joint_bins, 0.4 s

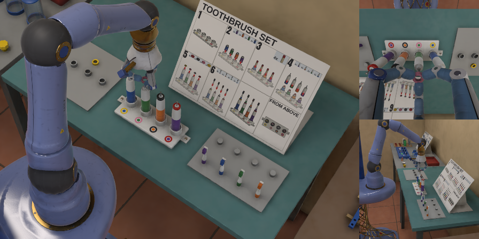R joints -33 12 -32 113 8 58 -63, 446 32 1016, -1 0 -100, 50 86 0, 16, tips 0 -17 132, 13 7 132, -14 8 131. Torso joints 530. Base. Camera -285 -560 2186, 48 31 -82, 58 -81 4

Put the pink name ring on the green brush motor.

121 130 121 130 131 125 125 2 128 128 128 128 128 128 128 128 128 128 128 128 128
